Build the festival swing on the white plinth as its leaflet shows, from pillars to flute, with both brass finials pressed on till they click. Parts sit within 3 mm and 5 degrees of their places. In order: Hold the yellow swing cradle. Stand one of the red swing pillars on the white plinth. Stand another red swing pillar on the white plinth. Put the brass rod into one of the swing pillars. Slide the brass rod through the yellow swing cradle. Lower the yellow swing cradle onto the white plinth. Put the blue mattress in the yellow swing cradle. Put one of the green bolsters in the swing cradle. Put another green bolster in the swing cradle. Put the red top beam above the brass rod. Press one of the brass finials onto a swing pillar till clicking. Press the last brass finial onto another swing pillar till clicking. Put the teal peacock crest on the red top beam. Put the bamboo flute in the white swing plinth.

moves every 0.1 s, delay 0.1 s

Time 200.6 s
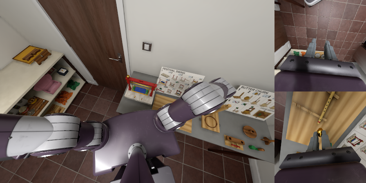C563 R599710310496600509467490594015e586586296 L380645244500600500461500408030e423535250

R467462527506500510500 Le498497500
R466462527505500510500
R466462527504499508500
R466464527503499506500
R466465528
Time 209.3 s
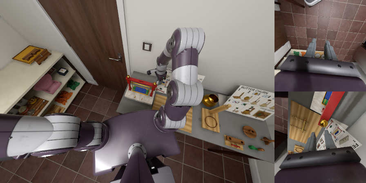C563 R547664356509599496472506596030e542550320 L380645244500600500461500408030e424535250

R550518485501509501500
R550519485501509501500
R550519486501509500500
R550520485501509500500
R549522486501509500500
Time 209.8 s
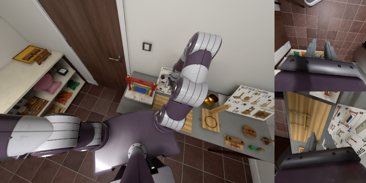C563 R575675348505600497489504599030e563557321 L380645244500600500461500408030e423535249

R549523486501509500500
R549524487501509500500
R548525487501508500500
R547526487501508500500
R546527486501508500500
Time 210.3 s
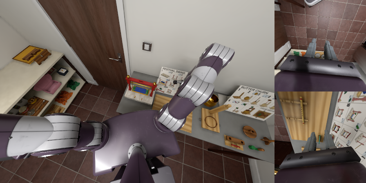C563 R600688342503600497505503600030e582569320 L380645244500600500461500408030e423535249

R546528486501509500500
R545529487501509500500
R545529488501508500500
R545529488501508500500
R541527489501507500500
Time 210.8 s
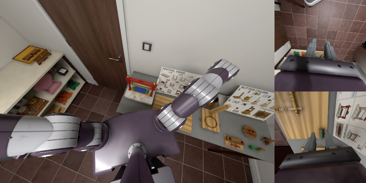C563 R622701336500600498518502598030e596583316 L380645244500600500461500408030e423535250

R534524490501506499500
R526523492501505499500
R520525494501504499500
R513524497501503499500
R505520498
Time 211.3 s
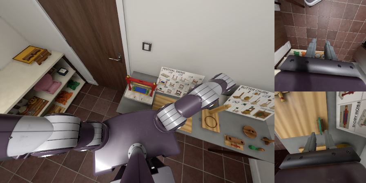C563 R639716331499600500529500596030e606603310 L380645244500600500461500408030e423535250

R501513500
hold
hold
hold
hold
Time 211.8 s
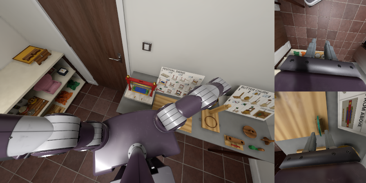C563 R640721331500600500530500595030e606607310 L380645244500600500461500408030e423535250

hold
hold
R498499500
hold
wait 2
R500504500
